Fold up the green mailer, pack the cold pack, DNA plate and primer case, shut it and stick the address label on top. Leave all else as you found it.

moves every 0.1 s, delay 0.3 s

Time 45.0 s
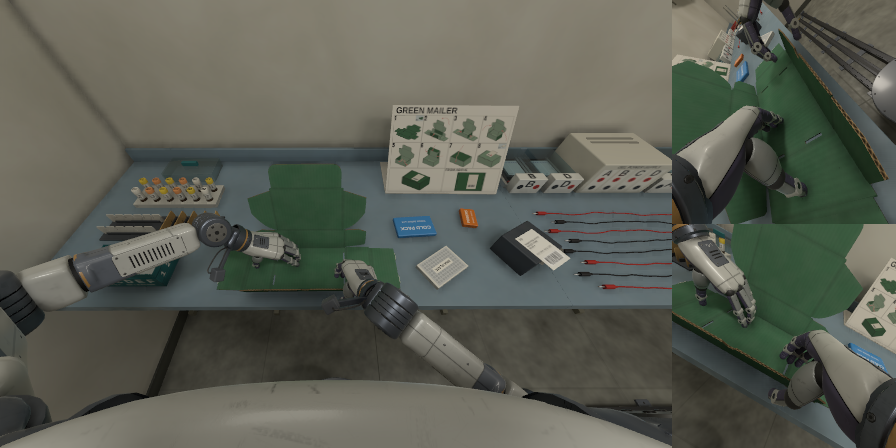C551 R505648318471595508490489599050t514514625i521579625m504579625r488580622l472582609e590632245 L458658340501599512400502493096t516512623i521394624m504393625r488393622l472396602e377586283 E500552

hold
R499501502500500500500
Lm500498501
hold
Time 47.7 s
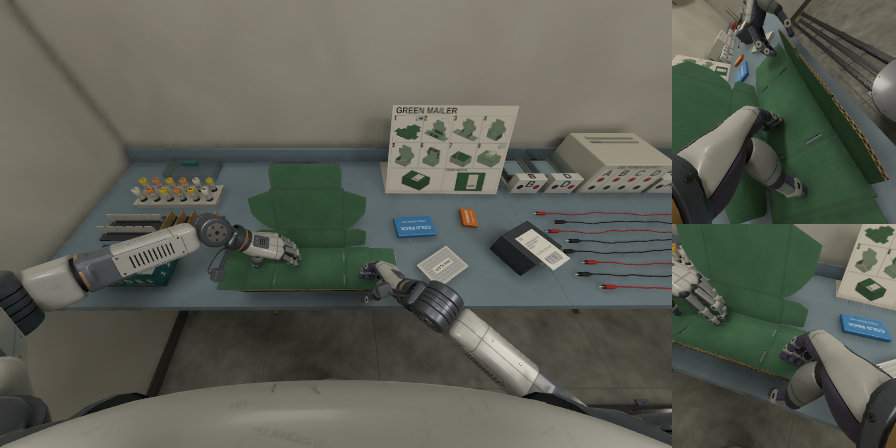C551 R520652319450587501502500600050t515514625i521579625m504579625r488580622l472582609e604624238 L458658340501599512400502493096t515512622i521394624m504393625r488393622l472396602e377586283 E500552

hold
hold
hold
Lm501500501
hold
hold
hold
hold
hold
Lm501501501
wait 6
Lm501502501
hold
hold
Lm501502502
hold
hold
hold
hold
Lt502496501
hold
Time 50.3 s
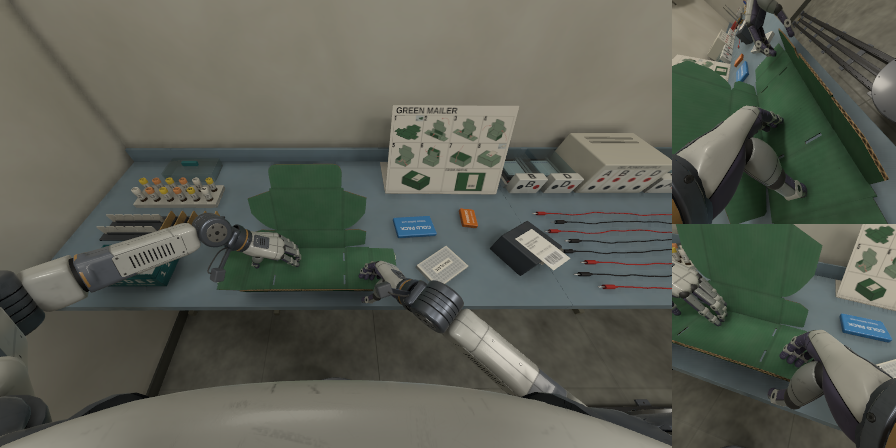C551 R520652319450587501502500600050t515514625i521579625m504579625r488580622l472582609e605624238 L458658340501599512400502493096t515512622i521394624m504393625r488393622l472396602e377586283 E500552

hold
Lm501502502
hold
hold
hold
L500513498
hold
Lm501502501
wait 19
Lt503496501
Lm501501502
hold
hold
R501501503500499500500
R502501507
R500501517500499500500
R497501528
R492501533
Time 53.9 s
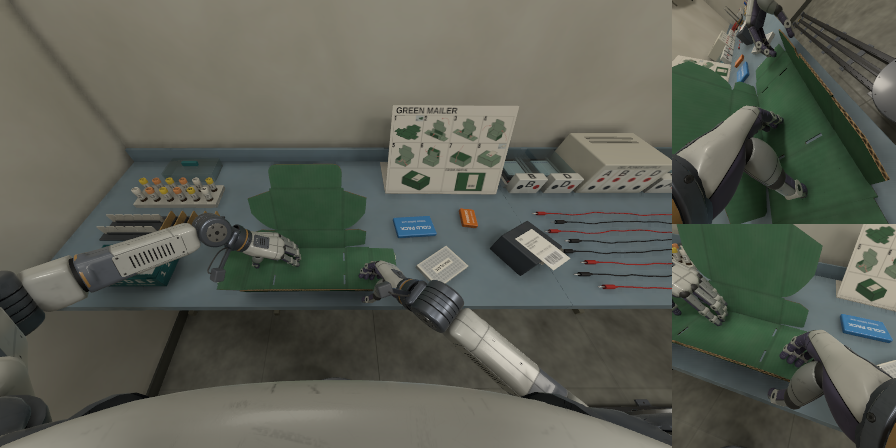C551 R521652319450587501502500600050t515514625i521579625m504579625r488580622l472582609e605624238 L458658340502599512400502493096t516513622i521394624m504394626r488393622l472396602e377586283 E500552

R488501532 Lm500501501
R482501528t500502499
R476501522t501503499
R470501513
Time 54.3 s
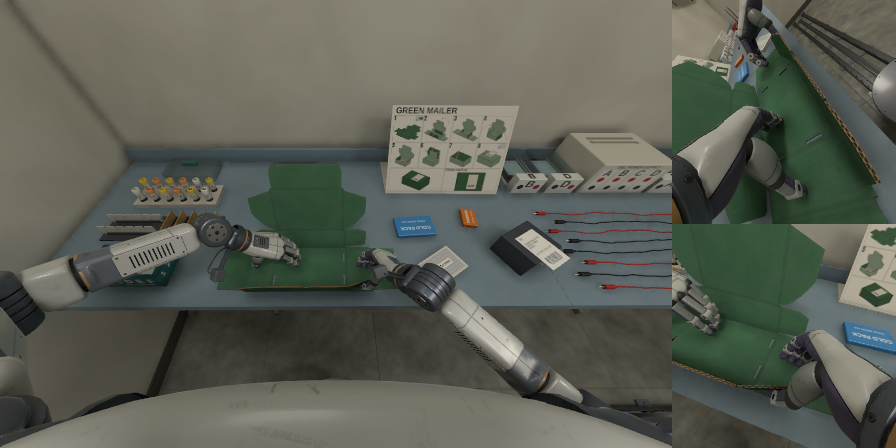C551 R519652329450587501501500600052t515512625i521579625m504579625r488580622l472582609e602625246 L458658340502599512400502493096t516513622i521394624m504394626r488393622l472396602e377586283 E500552

R473501506t501503500
R501502506500500502500t502503500
R533503510500500506500e532485495 Lm501500501
R552502513499500511500e550474489
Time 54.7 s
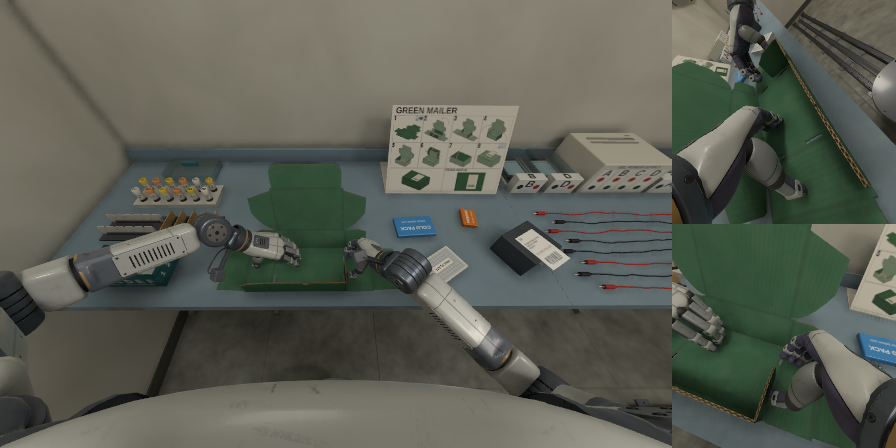C551 R509652336450587501501500600051t514513624i521579625m504579625r488580622l472582609e593630255 L458658340501599512400502493096t516513622i521394624m504394625r488393622l472396602e377586283 E500552

R554501515499500515500t501500500e551469490
R544499524500500516500t500499500
R532499534500500514500
R519499546500501511500
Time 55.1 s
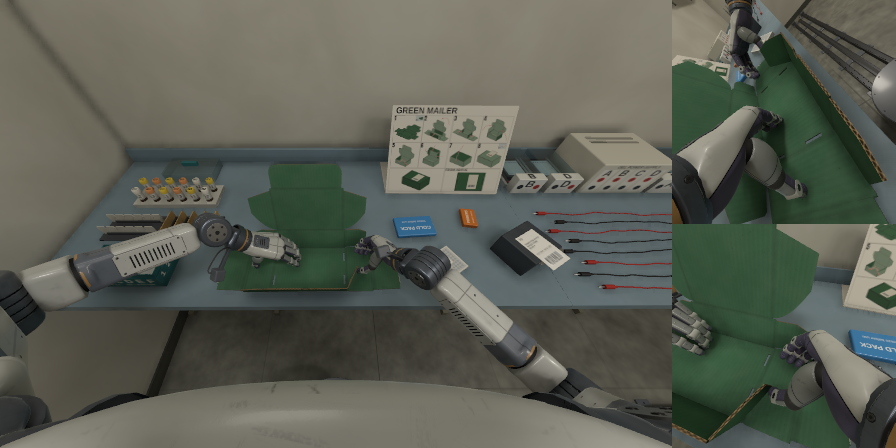C551 R519652339443582500500500600049t515515624i521579625m504579625r488580622l472582609e601625253 L458658340501599512400502493096t516512622i521394624m504394625r488393622l472396602e377586283 E500552

R506501549500501508500
R489501533
R477501511
R471501499
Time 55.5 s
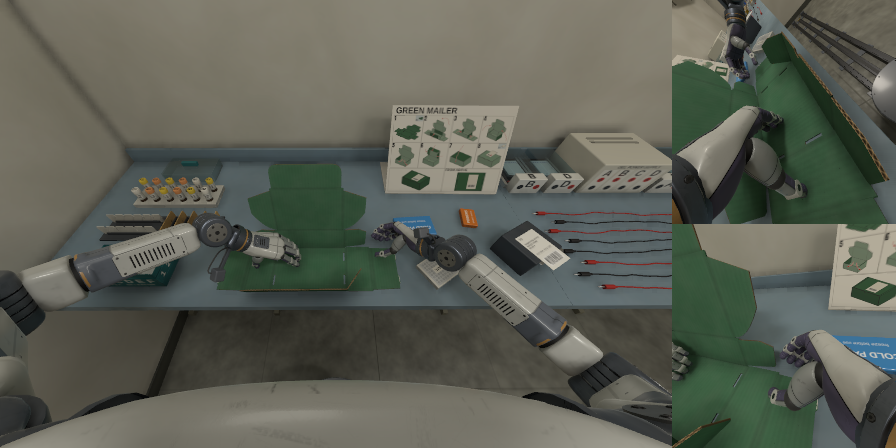C551 R533651354427568501501500600049t515515624i521579625m504579625r488580622l472582609e612616258 L458658340501599512400502493096t516512622i521394624m504394625r488393622l472396602e377586283 E500552

R473501496
R487502488499500498500
R502502479499500495500
R507502475500500490500
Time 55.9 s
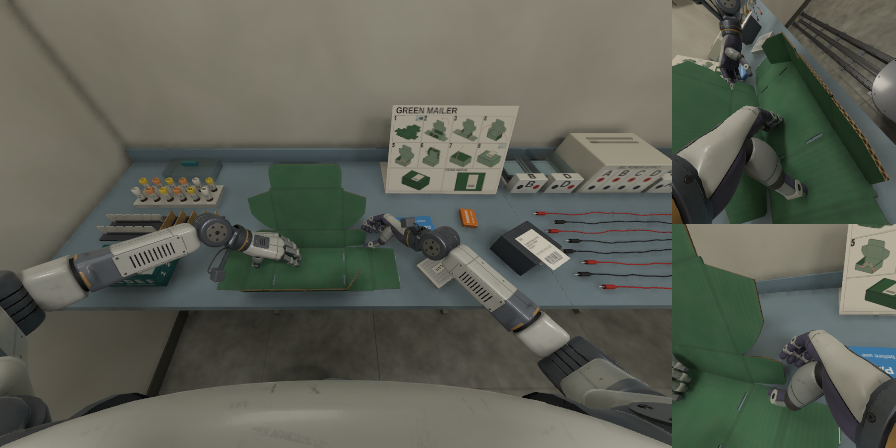C551 R524651359426567501501499600049t515515624i521579625m504579625r488580622l472582609e606619265 L458658341501599512400502493096t516512622i521394624m504394625r488393622l472396602e377586283 E500552

R502502475500500486500
R496503477500500484500
R492502478500500485500
R486502479499500488500
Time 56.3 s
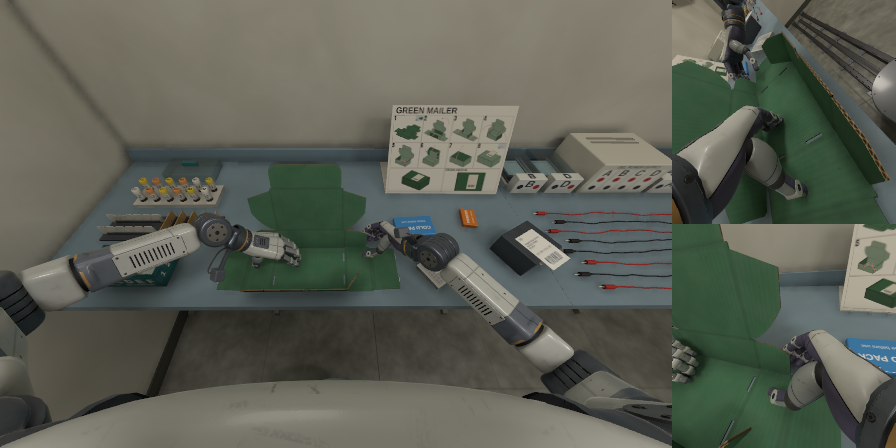C551 R524651350433574501501500600050t515515624i521580625m504579625r488580622l472582609e605621260 L458658341501599512400502493096t516512622i521394624m504394625r488393622l472396602e376586283 E500552

R480502480499500492500i500498500 Lm500500502
R472502487
R465503493499499499500t501494501i501500500m500501500r500501500l500502500
R463503496t501492501i500501500 Lm499501501
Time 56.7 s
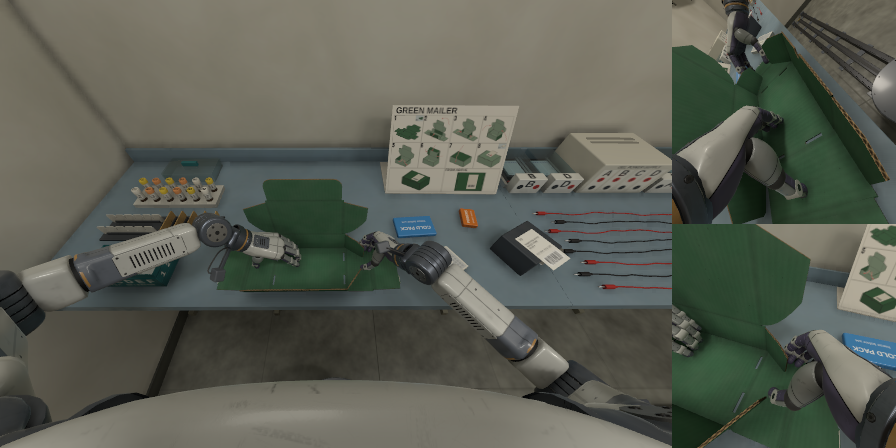C551 R520652341448586501502500600049t515516624i521580625m504579625r488580622l472582609e602624256 L458658340501599512400502493096t516512622i521394624m504394625r488393622l472396602e377586283 E500552

R464503496t501485501i501505500m500505500r500504500l500504500
R471504495t500480501i501507500m500505500r500505500l501502500 Lm498502501
R478504496t498478501i501506500m500503500r500503500l500502500 Lm498503501
R487504498t495471499i501511500m500506500r500507500l501504500 Lm497503501
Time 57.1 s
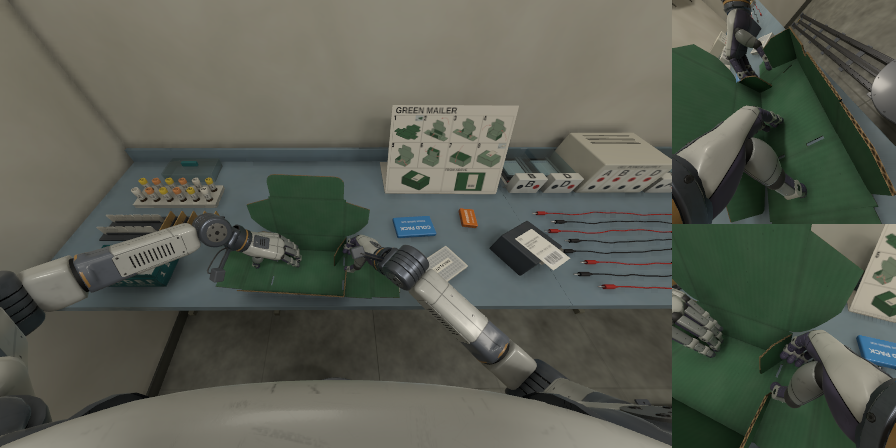C551 R508651338450587501502500600041t517523623i520579625m504580625r488581622l472584609e592629257 L458658340502599512400502494096t515512622i521394624m506392625r488393622l472396602e376586283 E500552

R492502502t496482498i501507500m500503500r500503500l500504500 Lm497504502
R494502503t498482497i500513499m500509500r500509500l501506498
Rt499486497i500514499m500509500r500509500l500508497 Lm498505502
R498502502t500488497i500514498m500510500r500510500
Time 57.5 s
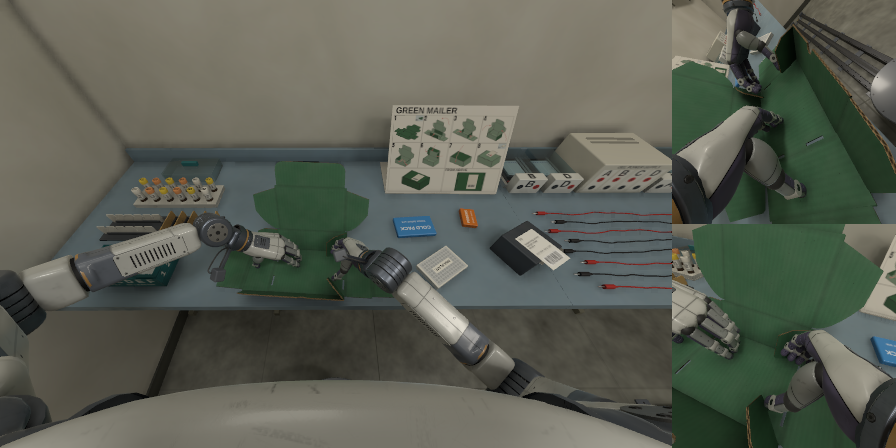C551 R501652337450587501501500600073t515499624i521588625m504586625r487587622l472589609e585632259 L458658340501599512400502494096t514512622i521394624m505392625r488393622l472396602e377586283 E500552

R499502502t501493498i500510498l499507497
Rt501498500l499504498
R499501502t502498499i500504499m500506500r500505500l499506497 Lm497506502
Rt502500500i500503499m500505500
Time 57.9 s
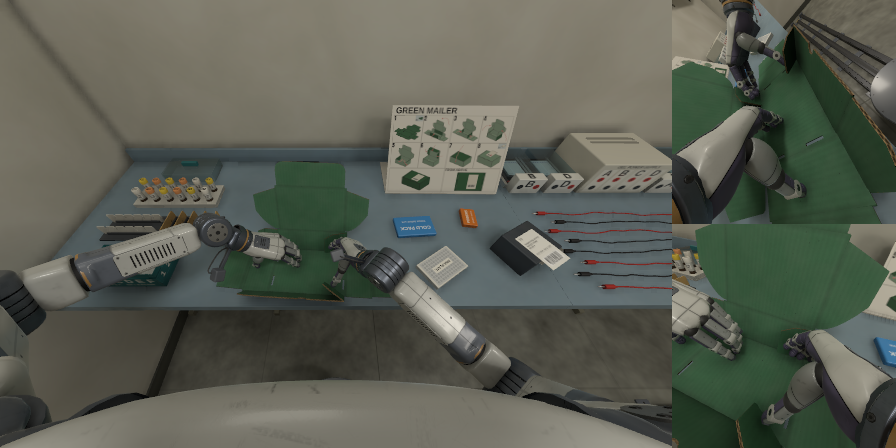C551 R499652337450587500501500600096t513484621i521602624m504597625r487598622l473596606e584632259 L458658340501599512400502494096t514512622i521394624m504392625r488393622l472396602e377586283 E500552

R499501502t502502500
Rt502504502i500501500
Rt502505502i499498501 Lm498507502
Rt501505502i499496501m500502499
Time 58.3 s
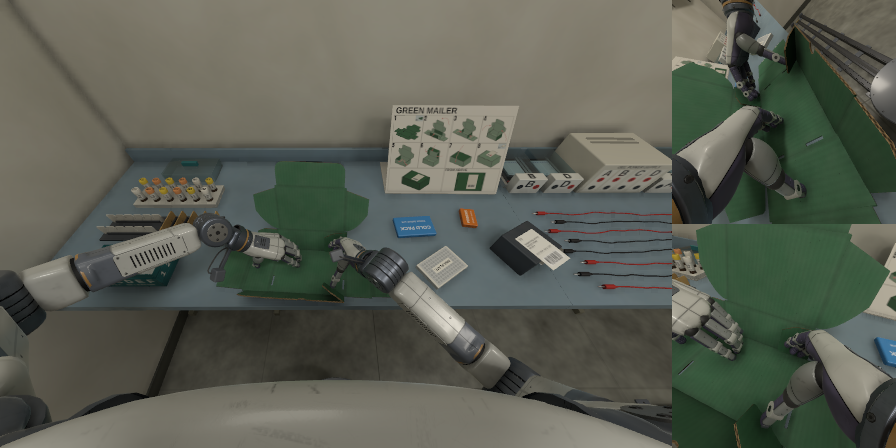C551 R499652337450587500501500600096t514483621i521606623m504601626r487603622l472601604e583632259 L458658340501599512400502494096t514512622i521394624m504392625r488393622l472396602e377586283 E500552

Rt501504501i500496501
Rt500506502i500496502m500501500 Lm498508502
Rt499507502m500500501
Rt499505501
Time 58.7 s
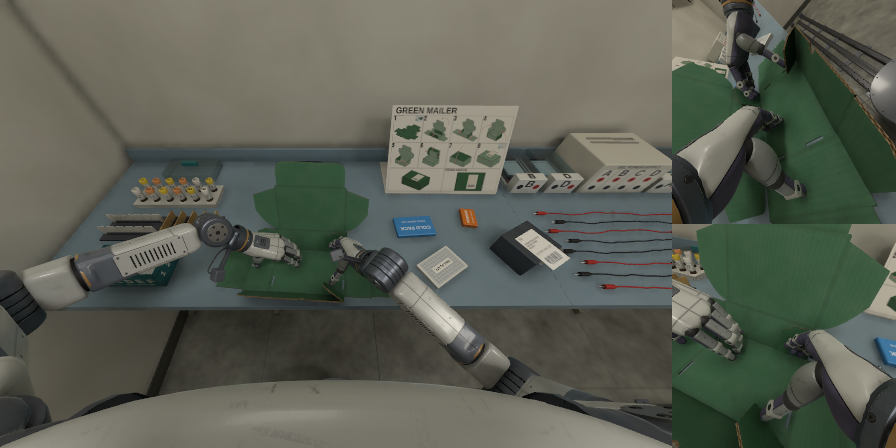C551 R499652337450587500501500600096t516489623i520603624m504602625r487603622l472602603e583633259 L458658340501599512400502494096t514512622i521394624m504392625r488393622l472396602e377586283 E500552

R499503504t500501500
Rt500498500i500501500 Lm498508502
Rm500502499 Lm498509502
Rt500498500
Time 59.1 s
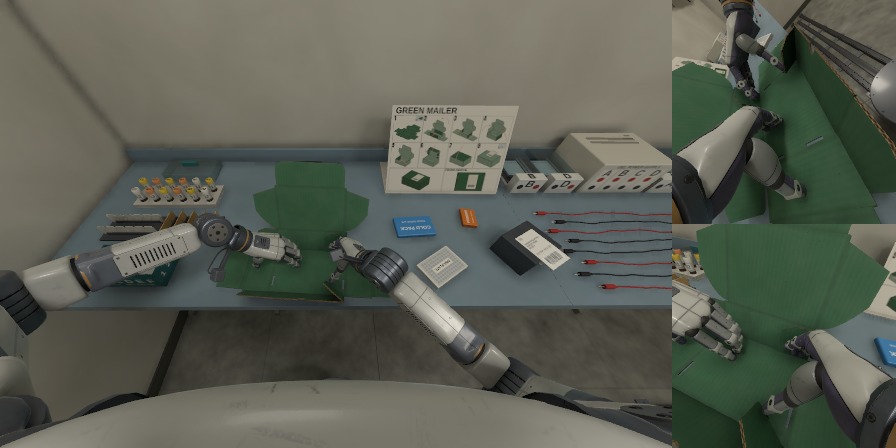C551 R499652337450587501501500600091t515495625i521601626m504601626r487603622l472602603e583633259 L458658340501599512400502494096t514512622i521394624m504392625r488393622l472396602e377586283 E500552

hold
Ri500501500
Rt500498500
Lm499509503
Ri500501500 Lm499510503
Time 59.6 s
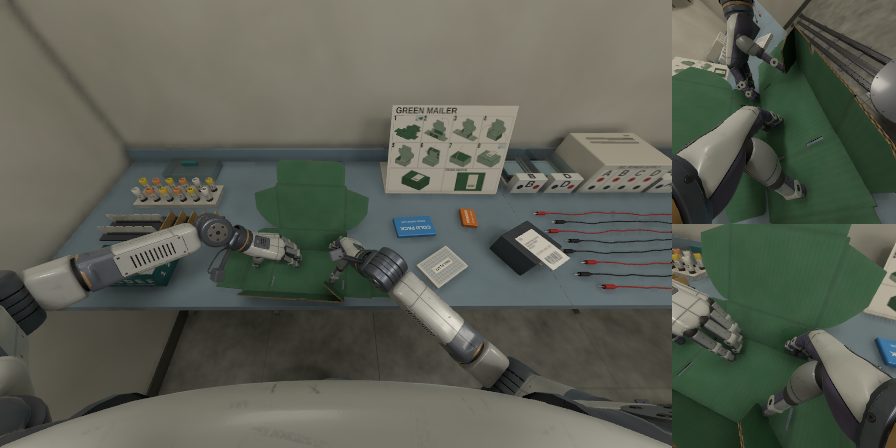C551 R499653338450587501501500600092t515494625i521601626m504601626r487603622l472602603e583633259 L458658340501599512400502494096t514513622i521394624m504393625r488393622l472396602e377586283 E500552

hold
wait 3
R518500503498498501500t500501500i500499500m500499500r500499500l501499501e521492503
R536498504495497503500t501507502i500494501m500496500r500497500l501497501e539484502 Lm499510502
R547497506493497504500t501515503i500490501m500493500e546478501 Lm499511502
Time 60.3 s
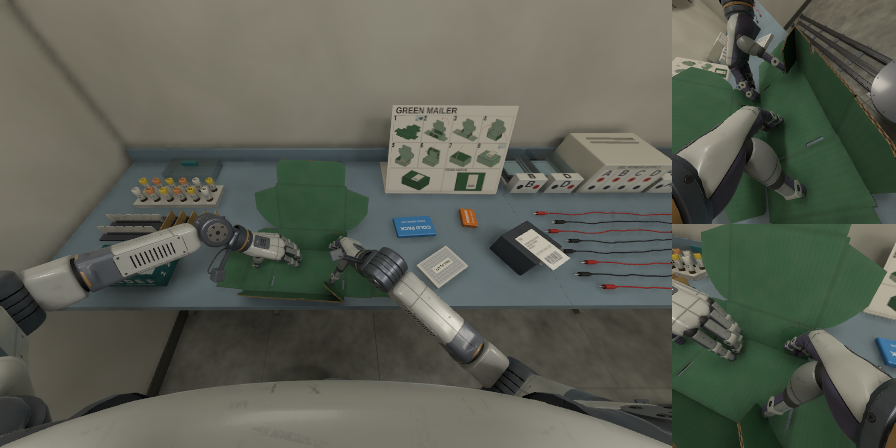C551 R499653337450587500501500600094t515492624i521601626m504601625r487603622l472602603e583633259 L458658340502599512400502494096t514513622i521394624m504393625r488393622l472396602e377586283 E500552

R545496509492497504500t501523503i500489500m500492500l500499501
R533493521491496505500r500499500 Lt504496501
R521490535489495506500t500510501i500498499m500498500
R508488543487495506500t499482497i501514498m500506500
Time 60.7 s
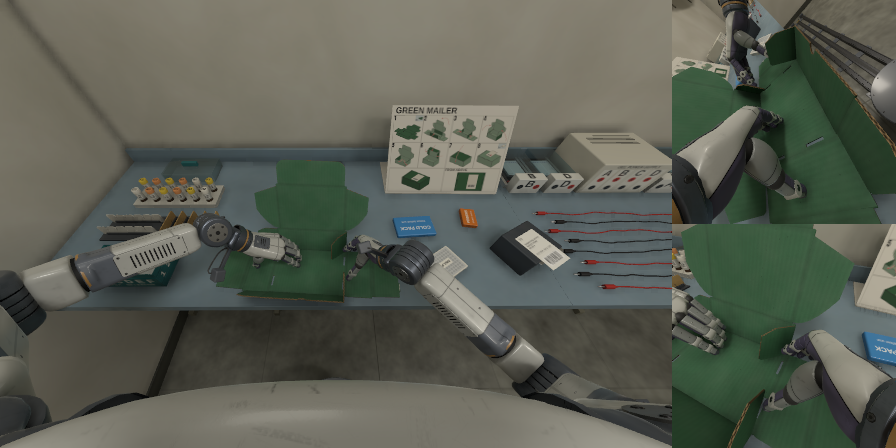C551 R511651338447585494498505600081t515499626i520591628m504598625r487601622l473599605e595627259 L458658340502599512400502494096t515513622i521394624m504393625r488393622l472396602e377586283 E500552

R496487542487495506500
R477490530489495506500
R466494516491497504500t500493498i500503499
R473498500495498502500
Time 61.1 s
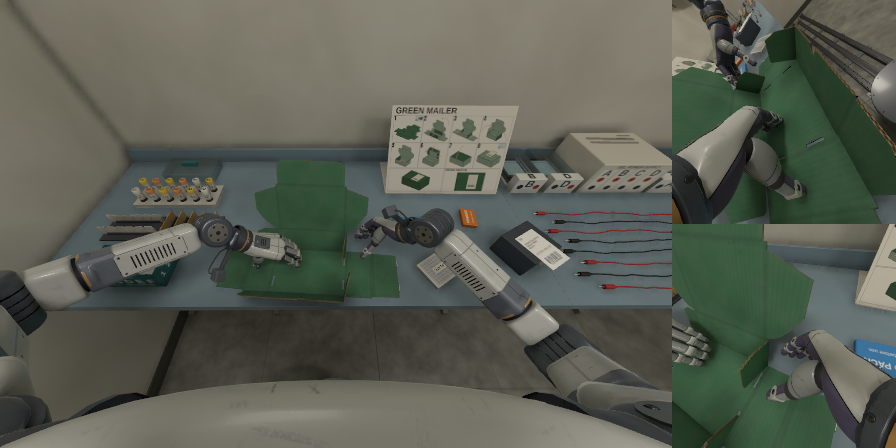C551 R521646351441577476490522597073t515507627i521593627m504596626r488600622l472600605e602619271 L458658340502599512400502494096t515513622i521394624m504394625r488393622l472396602e377587283 E500552

R488500489
R498501484
R499502483
R499503483
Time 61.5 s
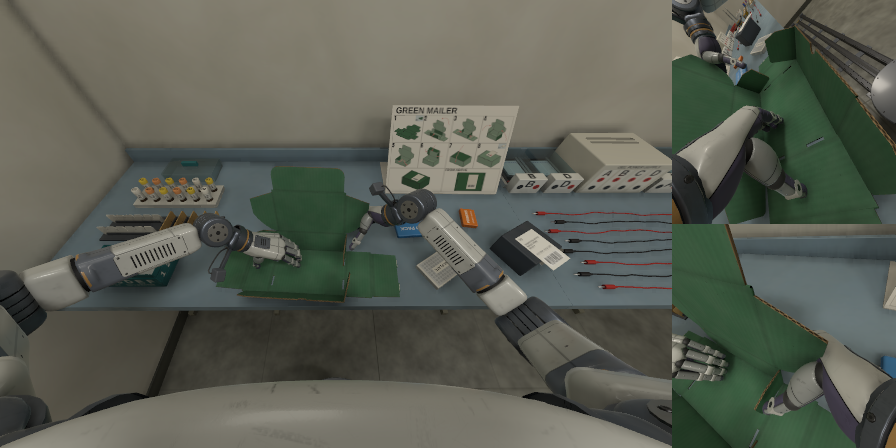C551 R511643355438571466484531594088t515495625i521599626m504598625r488600622l472600605e593619283 L458658340502599512400502494096t515513622i521394624m504394625r488393622l472396602e377586283 E500552

R502503486 L497511500
R520502497 L497499500
R539501505500499499500t500498500i500502500m500502500r500502500l500501499 L497485498498497502500
R546500497507493494500 L499470491496485501500t501499501
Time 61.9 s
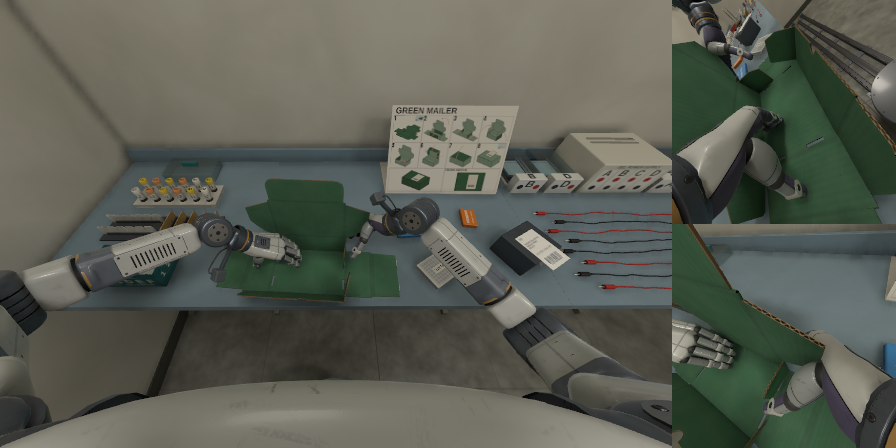C551 R511643347438571467484530594089t515495624i521599625m504598625r488600622l472600605e595620278 L458658340502599512400502494096t515512622i521394624m504394625r488393622l472396602e377587283 E500552

R542499481515485488500t500496500i500503500m500504500r500504500l500503499 L502461482493473501500t498502501m501495499
R538498470519481485500l500501500 L504463476492467501500t497503500m501491498
R537499469519480485500t500497499i500503499m500504500r500504500l500501500 L504471476492465500500
R538501470519480484500l500502499 L506483477492464498500
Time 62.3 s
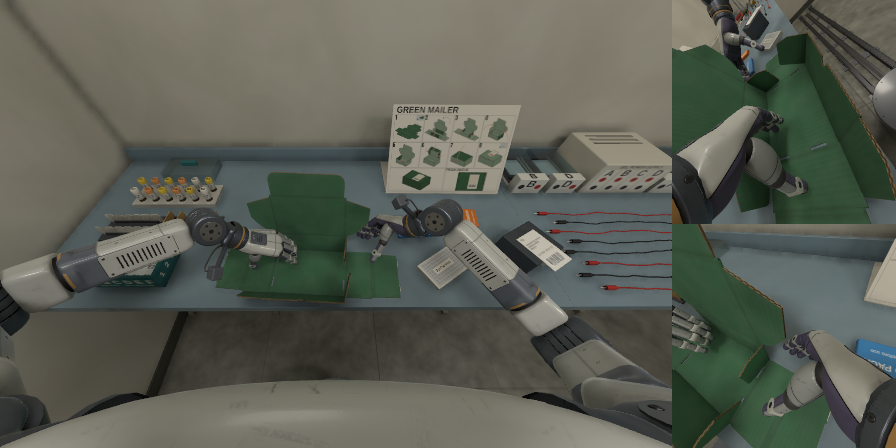C551 R524644346442574467481528594092t515493624i521601625m504600626r487601622l472600604e605616271 L458652337499600509401501486096t518509623i521394624m503403627r488393622l472396602e375583280 E500552

R538502471519480484500t500497499i500503499m500503500r500502500l500503498 L509494477492464498500
R536502470519481484500r500501500 L510504476492465498500m500499500e502511496
R535504468519481484500 L510512478493466497500
R532508467519482483500 L507529484496475498500
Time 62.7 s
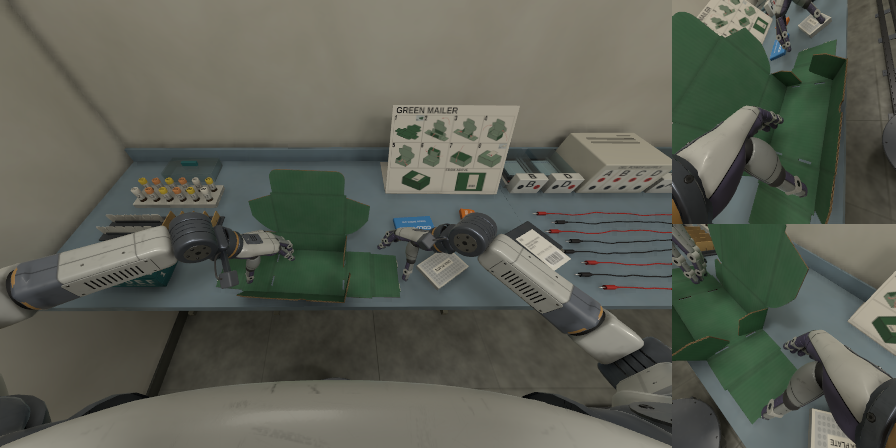C551 R541644334468592477459508591096t515490624i521602625m504604626r487606622l472602604e620606261 L459640328498600497419497441096t515512623i521394624m504395626r488393622l472396602e370579275 E500552

R528513469518484483500 L505543491498485499500
R520526475514487486500 L502536496499493500500
R512536483509491491500 L500519499499498500500
R506528491505495495500 L500511501
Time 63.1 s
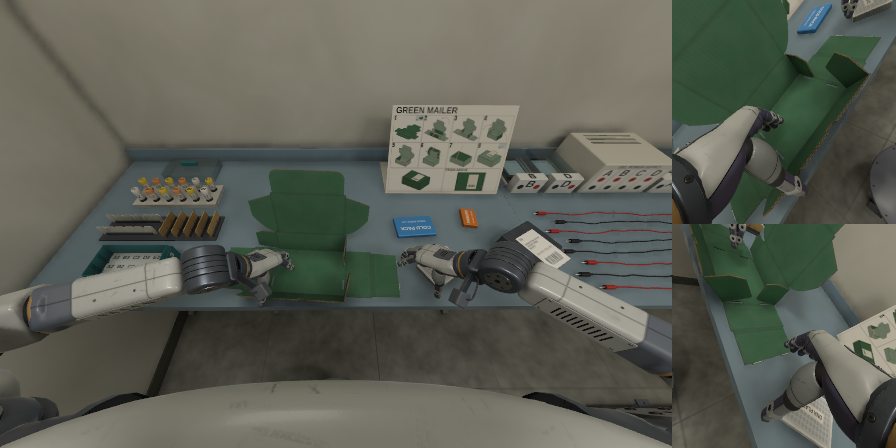C551 R556646322495600499437497578096t515488623i521606624m504606626r487607622l473602604e633590248 L463645319505599489452492413096t515512623i521394624m504394626r488393622l472396602e371586273 E500552

R502511497 L500511501
L500512500
L499515499t500497501i500503501m500502500r500502500l500502501
L499514500t500496501
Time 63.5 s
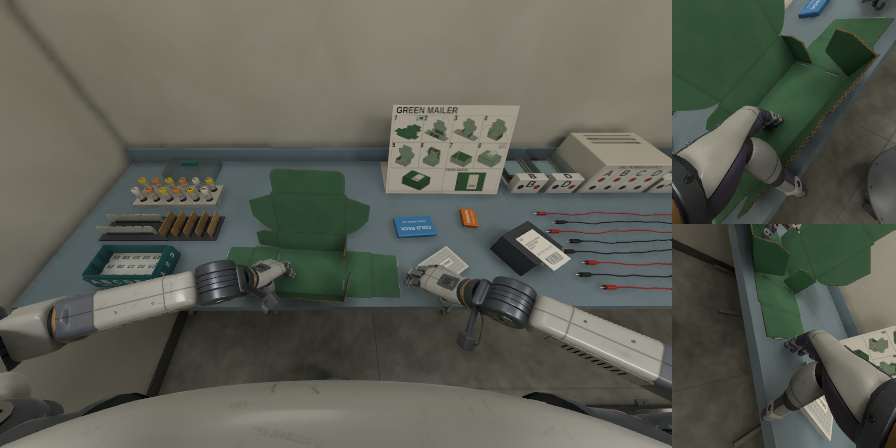C551 R562657314509598515426496567096t515488623i521606624m504606626r487607622l473602604e636585240 L464656318506599488457491410096t515512623i521394624m504394625r488393622l472396602e374591271 E500552

L500513502t500494502i500504501m501504501r500505500l500503502
L500512503t500491502i500501500m501505502r500507500l500504502
R500501502 L500512503t500487503i500502501l500504502
L500513503
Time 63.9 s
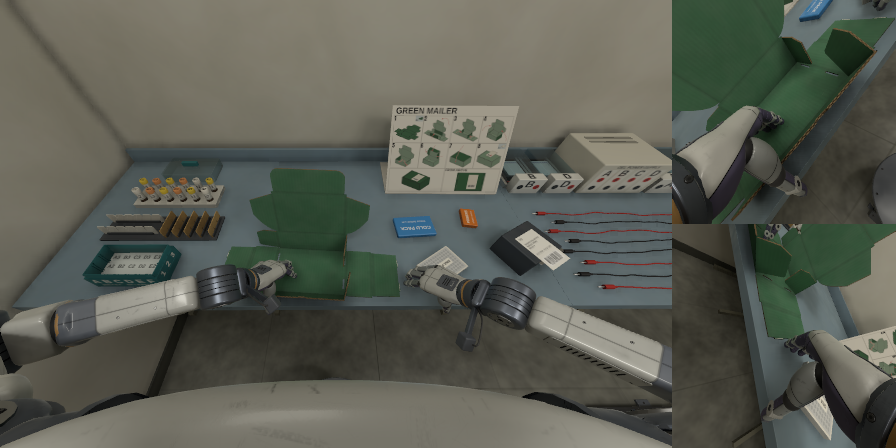C551 R562657315509598516426496567096t515488623i521606624m504606626r487607622l473602604e636586241 L464657319507599491457495410096t515511623i521396625m503396623r488395622l472397603e374592271 E500552

L500513503
L500513504
L501514504
L501514505
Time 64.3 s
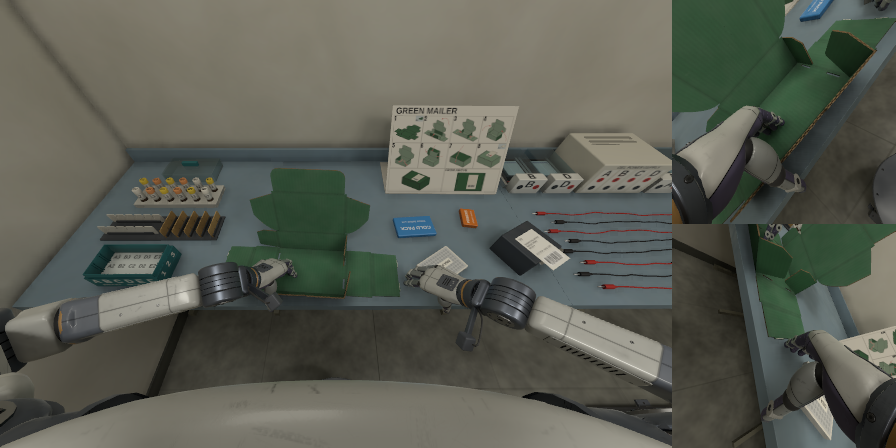C551 R562657315509598516426496567096t515488623i521606624m504606626r487607622l473602604e636586241 L465657320507599491457495410093t515507624i521399626m504399624r488402622l472402605e374593272 E500552

L501514504t500492501i500502501m500502502r500502500l500502501
L500513501t500493500i500503501m500500503r500503500
L500512501t500493500i500503501
L500512501t500493499i500503500m500499502r500502500l500502501
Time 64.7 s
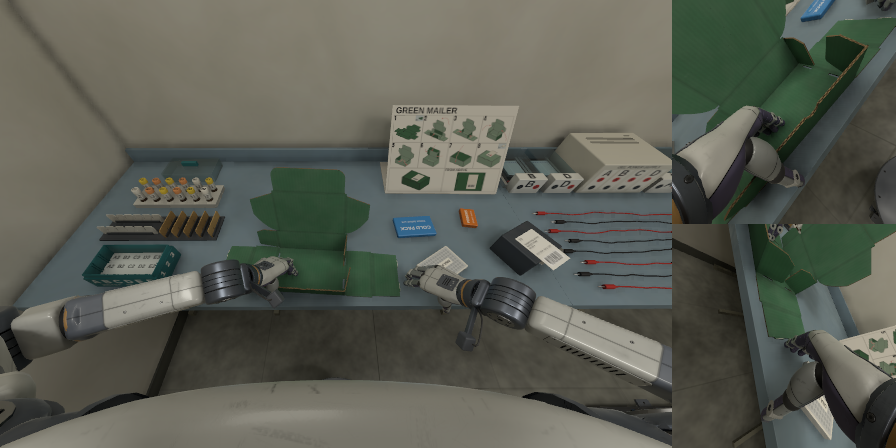C551 R562657315509598515426496567096t515488623i521606624m504606626r487607622l473602604e635586241 L465657322507599492457495410082t515500626i521399626m504406623r488402622l472402605e375593272 E500552

L500513501t500493499i500505500m500499502r500503500l500502501
L499513501t500492499i500506500m500500502r500504500l500504502
L499513501t500490499i500509500m500502502r500506500l501505502
L499513501t500489499i500511500m500503502r500507500l501507502
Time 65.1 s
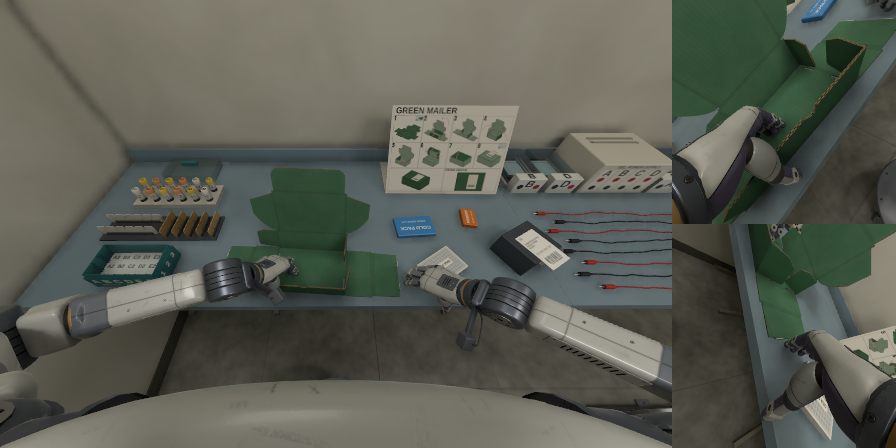C551 R562657315509598515426496567096t515488623i521606624m504606626r487607622l473602604e636585241 L466657323507599492457496410070t515491625i521404627m504410623r488405622l472404607e376594273 E500552

L499513500t501488498i500512499m500504501r500508500l500507501
L499513500t501488498i500514499m500505501r500508500l500507500
L499513500t501488497i500515499m500506501r500507500l500506500
L499513499t501485497i500515500m500506501r500507500l500505500
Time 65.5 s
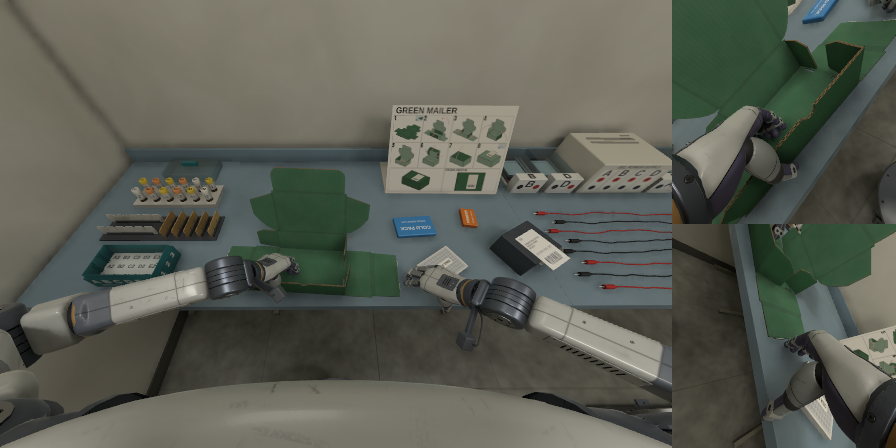C551 R562657315509598515426496567096t515488623i521606624m504606626r487607622l473602604e636585241 L467657324507599492457496410053t515480624i521408626m504416623r488413621l473411609e376594274 E500552

L499513499t501483496i500514499m500506501r500507500l500504500
Lt501481496i500513499m500506501l500503500
Lt501479495i500514499m500507500r500503500l500502500
Lt501481496i500506500m500507501r500503500l500502500
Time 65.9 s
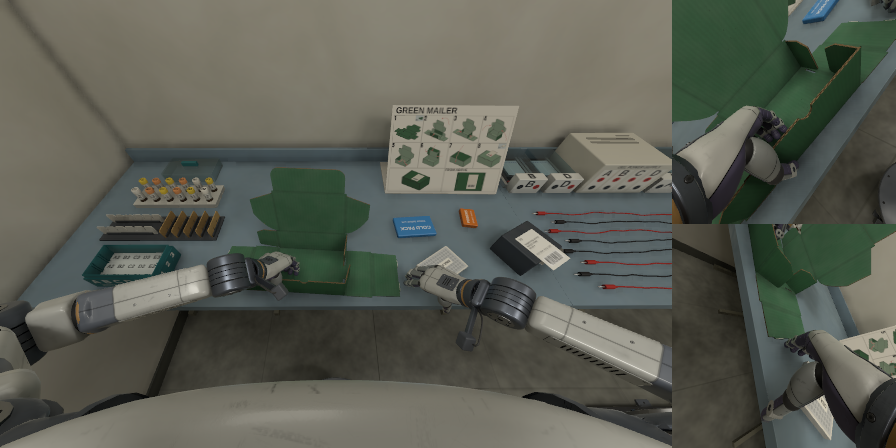C551 R562657315509598515426496567096t515488623i521606624m504606626r487607622l473602604e636585241 L467657325507599492457496410048t516481624i521415625m504420623r488419621l473419609e377595275 E500552

Lt500486498i500499501m500505502
Lt500491499i500495501m500502502
R498504495500502500500 Lt500496500i500492501m500500502
R494509482500506500500 Lt500497500i500491501
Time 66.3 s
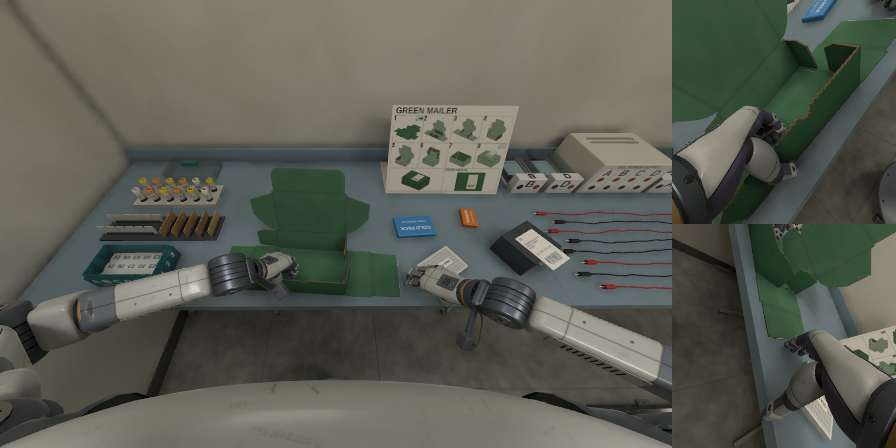C551 R562657315509598515426496567096t515488623i521606624m504606626r487607622l473602604e636585241 L467657325506599491457495410040t516480624i521429624m504423623r488421621l473422609e377595275 E500552

R491509479500507500500 Lt500498500m500499502
R489505488 Lt500498500i500491501m500498502
R489503498 Lt499499500
R489503502 Li500491501
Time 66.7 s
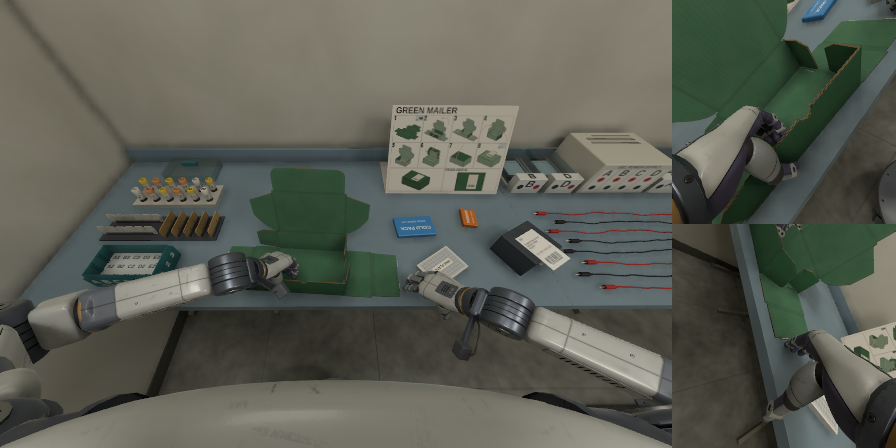C551 R561659310510598515430496571096t515488623i521606624m504607625r487607622l473602604e635587238 L467657325506599491457495410042t516482624i521428625m504424623r488422621l473423609e377595275 E500552

R491501502499500500500 Lt499500500
R493499501m501500500
R495497501501499502500i503506498
R496494501503499504500i504508498
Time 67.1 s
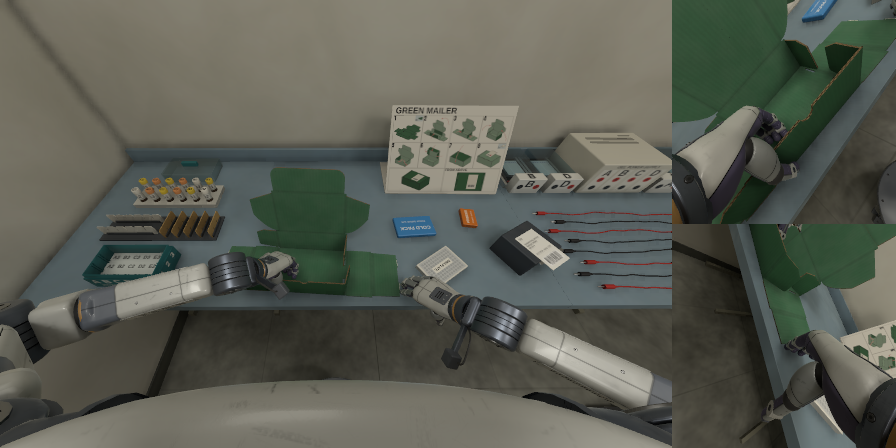C551 R557659308510598516431495573096t515488623i519602625m503606625r487607622l473602604e632592235 L467657325506599491457495410043t516483625i521427625m504424623r488423621l473423609e377595276 E500552

R495491501505499506500i504510497
R493489500507499507500i505512496 Lm500497502
R489492502505497510500t500501500m500499500r500499500l499502499
R484495505502493513500i506514495
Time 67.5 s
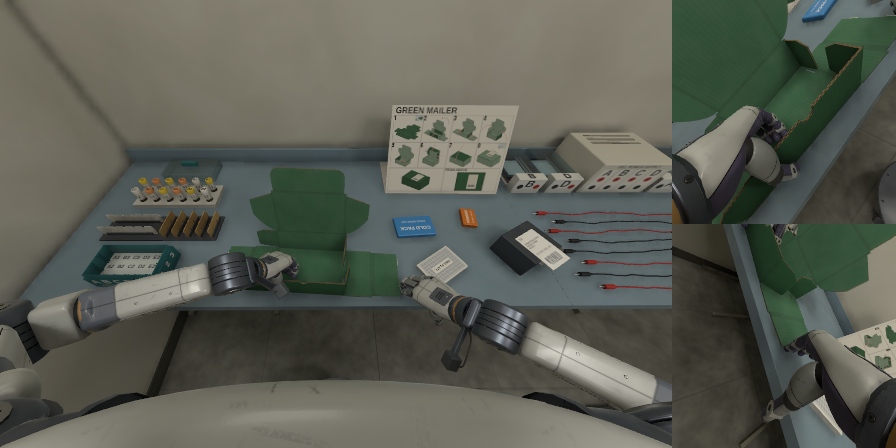C551 R556657308507598519432491573096t515488623i518599626m504606625r487607622l473602604e632592233 L467657325506599491457495410043t515484625i521427625m504424623r488423621l473423609e377595275 E500552

R480497508499491515500t500502501m500498500r500499500l499501499
R479498509497490515500i508518494m500499500
R479498510497489512500t500503501i509518494m500497500r500497500l500498501
R479496511499489507500i510519494
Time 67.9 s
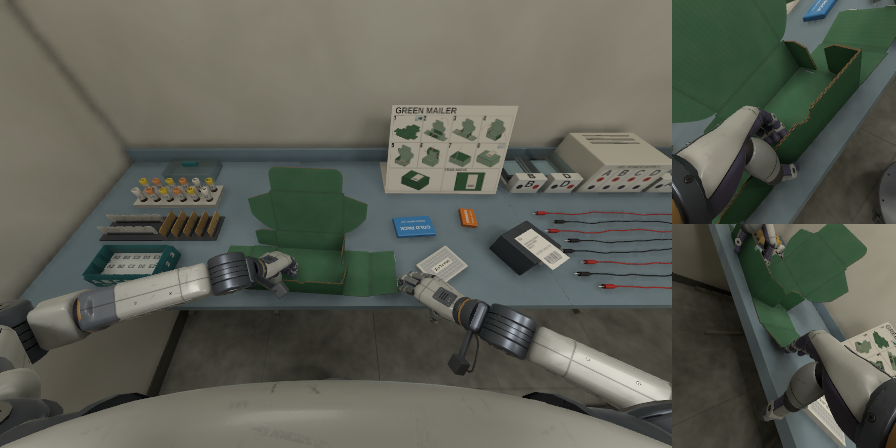C551 R552655310492597525432476569096t515489623i516596627m504605625r487606622l472603603e633589232 L466657326506599491458495410044t515483624i519425624m503425623r488424621l473423609e377595276 E500552

R478495511500489503500t500503501i507508498m499500500r500495500l500499500 Li502493501
R478495511500489501500t500509502i505501500m500498500
R483499510499491499500t500518503i503490503m500496501
Rt501526502i502484504m500493500l499503499
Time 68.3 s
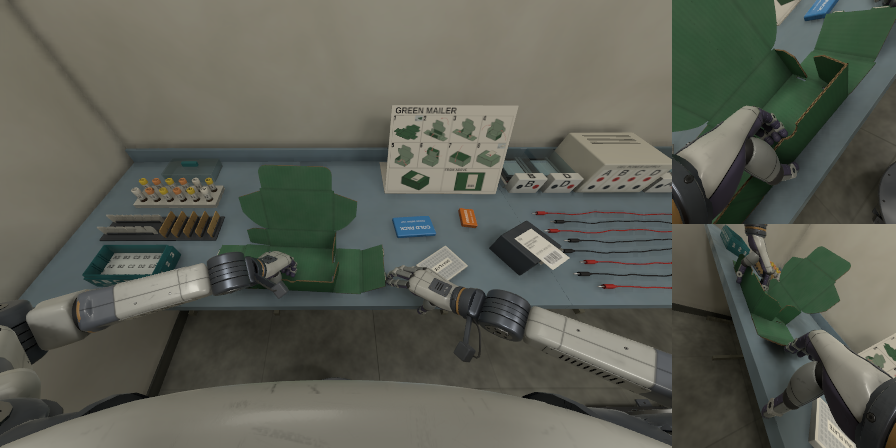C551 R546652313475594522429467562095t515491624i517599626m504603625r487603622l473599605e635585242 L466657326506599491458495409044t515483624i519424624m503425623r488425621l473423609e376595276 E500552

R497508503t501523501i501485504m500494501
Rt501514499m500496500
Rt499478497i503503498m500502499
Ri503506497
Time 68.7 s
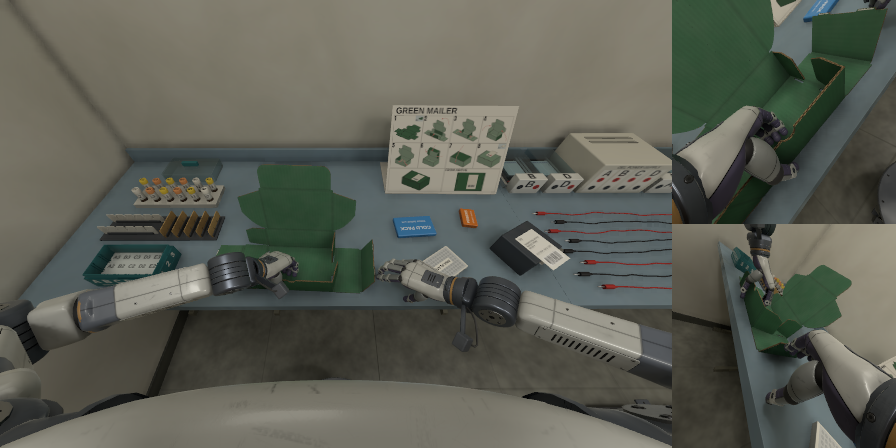C551 R540648316469593522424462553070t515513627i518598626m504598626r487600622l473597606e636583250 L467657326507599491458495410045t515483624i520421625m503425623r488425621l473423609e377595276 E500552

Ri504506497m500503500
Ri504502498
Ri505495500
Ri504491502
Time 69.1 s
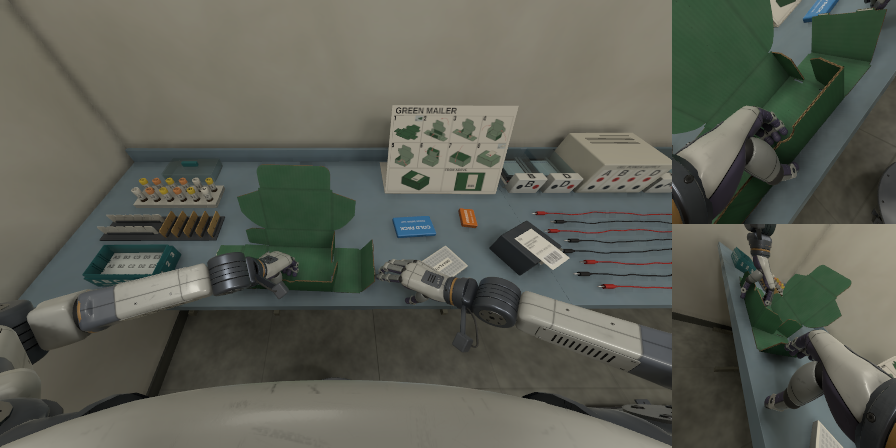C551 R540649315469593522424462553088t515499625i518605624m504598625r487600622l472599605e636583250 L467657326507599491457495410046t515483624i520421625m503425623r488424621l473423609e377595276 E500552

Ri503487503
R500506503498499496500t500506501i501479504m500496500r500496500l500496502
R495497508500495493500t500513500i500474504m500489499r500489500l500490504
R490488514502491490500i500482504m500489499r500489500l500490504
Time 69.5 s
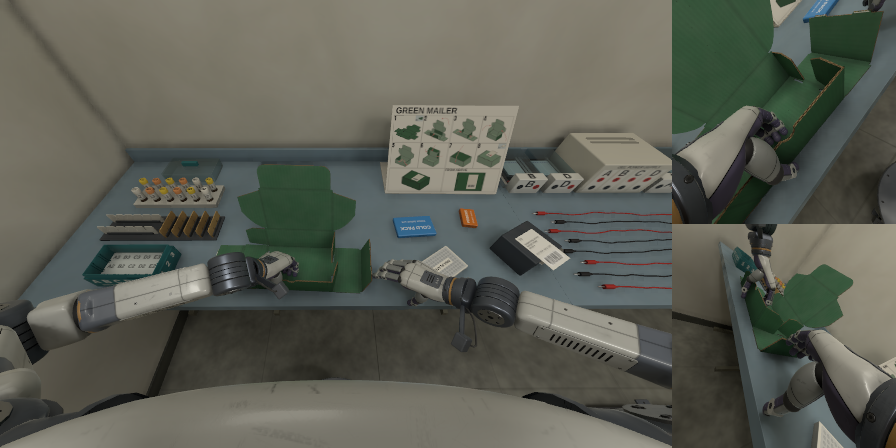C551 R540649316469593521424463553095t515494624i521610621m504599626r487600622l472599605e636584250 L467657326507599491457495410046t515483624i520421625m503425623r488425621l473423609e377595276 E500552

R486481517504488489500t500509500i501486503m500490500r500490500l500494502
R484477518505487490500t500504500i501495501r500496500l500496500
R480476518504487490500t501505500i500496500m500499500r500497500
R474481515502488489500t501510500i500495500m500499500l500499500
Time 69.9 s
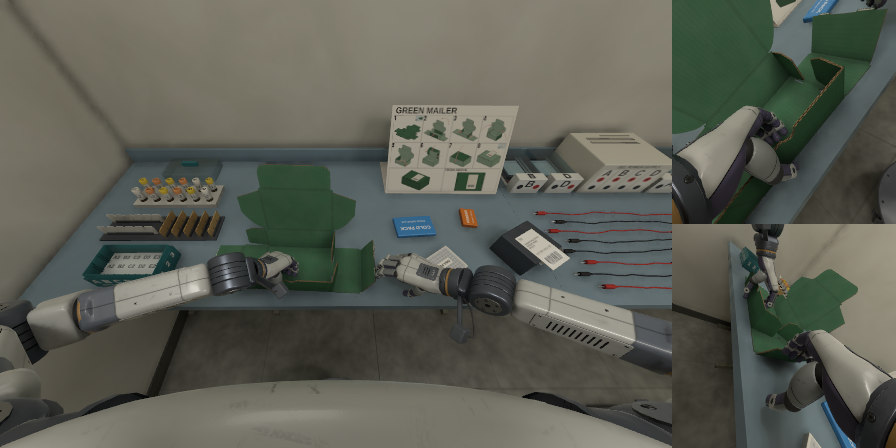C551 R538645319474594522417467546067t515506624i521588625m504589625r488589622l472590609e635583254 L467657325507599491457495410045t515483624i520421625m503425623r488425621l473423609e377595275 E500552

R467489510500490489500t501500500i500501500e476519541
R463497507498491489500t499500500i500499500m500496500r500497500l500498500
R474504504498495493500t499498500i500501500
R489509502499498497500t500502500i500497500m500496500r500496500l500496500
